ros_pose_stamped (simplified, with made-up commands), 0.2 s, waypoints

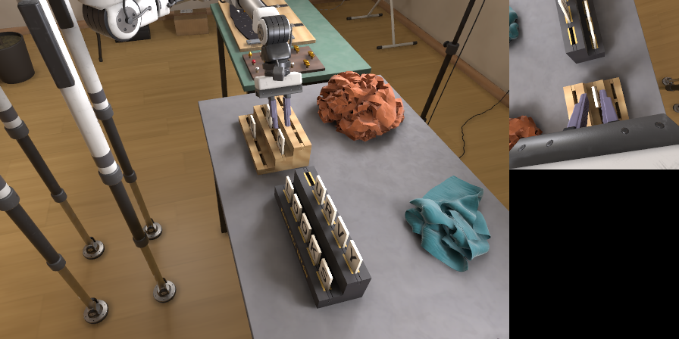R 580 -281 140, -5 -43 -90, -99 11 0, 22. Base. Camera 270 -933 710, 24 65 -72, 94 -34 0
pose: {position: {x: 0.5796, y: -0.2812, z: 0.1402}, orientation: {x: 0.649, y: -0.728, z: 0.147, w: 0.165}}
gripper: {position: 0.0216}
base: {forward: 0.0000, left: 0.0000, turn_left: 0.000}

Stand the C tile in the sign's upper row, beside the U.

pose: {position: {x: 0.5795, y: -0.2816, z: 0.1363}, orientation: {x: 0.649, y: -0.728, z: 0.146, w: 0.164}}
base: {forward: -0.0003, left: -0.0001, turn_left: 0.000}
